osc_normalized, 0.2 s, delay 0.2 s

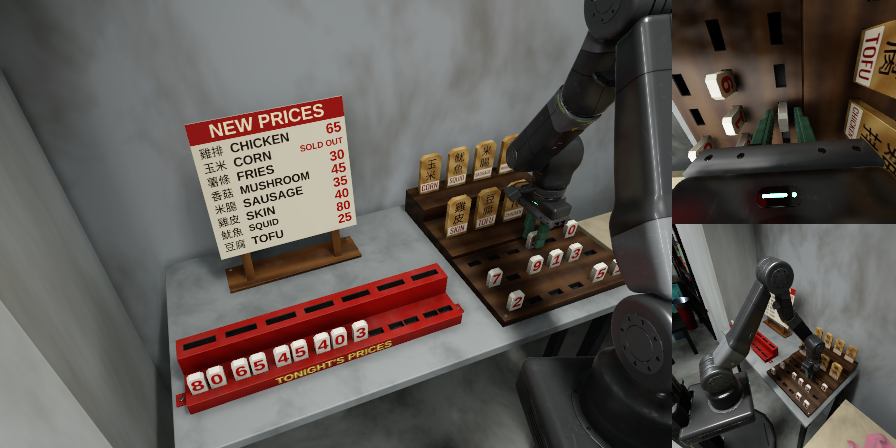R 505 -4 15, 0 0 -100, 93 36 0, 28. Base. Camera -294 399 685, 79 5 -61, 3 -100 -5

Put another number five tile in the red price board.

[-0.001, 0.001, 0.013, 0.000, 0.000, 0.000, 1.00, 0.000, 0.000, 0.000]
